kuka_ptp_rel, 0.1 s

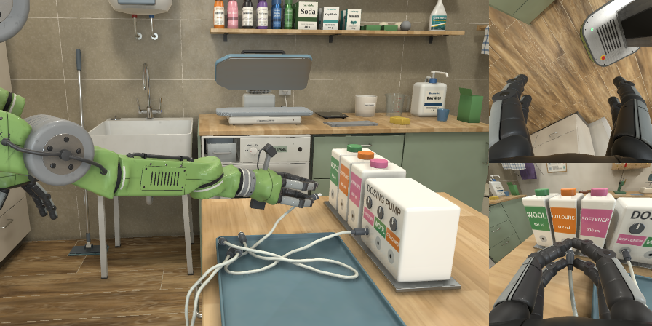R joints 48 -30 88 19 88 25 -5, 412 -700 97, 34 -91 -24, -94 -34 -1, 0, tips 18 -3 147, 18 7 148, -18 11 146, -18 -13 147. L joints -40 -4 36 86 105 164 114, 385 -57 35, 0 0 -100, -86 51 0, 126, tips 18 74 147, 18 -74 147, -18 -74 147, -18 74 147. Torso joints 759. Base. Camera -481 -522 400, 97 -4 -26, -4 -100 1

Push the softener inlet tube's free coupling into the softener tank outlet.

R: PTP_REL {A1 -0.93, A2 1.10, A3 -0.34, A4 1.01, A5 4.51, A6 6.01, A7 -6.30}
L: PTP_REL {A1 0.00, A2 -0.06, A3 0.14, A4 -0.06, A5 -0.08, A6 0.08, A7 -0.08}
